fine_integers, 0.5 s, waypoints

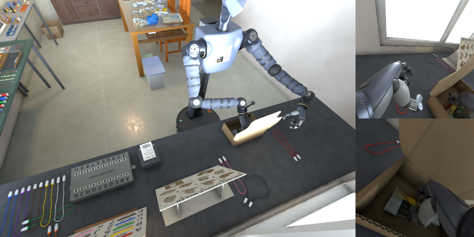R 532 31 19, 10 0 -99, 99 -1 10, 13, tips 17 27 107, 17 67 108, 6 43 70, -10 41 61, -22 41 55. L 647 227 159, -14 -76 -64, -98 18 0, 38, tips 15 -10 115, 15 -84 116, 6 -43 74, -10 -40 66, -21 -39 60. Base. Camera 929 -693 1012, -55 25 -80, 39 92 2
53175,3125,1872,21789,21605,1117,1261,1699,2731,10675,1719,6655,10833,644,4330,6991,-1014,4081,6065,-2229,4071,5492,64666,22727,15851,15159,-18206,7103,3812,1484,-1026,11455,1489,-8365,11615,617,-4310,7405,-980,-4033,6611,-2115,-3887,5983,0,0,0

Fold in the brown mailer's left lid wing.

51902,1146,10873,21784,21598,1130,1269,1700,2745,10687,1720,6650,10733,645,4383,7350,-1007,4047,6462,-2107,3908,5922,64636,22729,15863,15158,-18206,7101,3808,1476,-1017,11453,1493,-8360,11620,617,-4347,7353,-983,-4040,6609,-2094,-3878,5988,20,1,-3
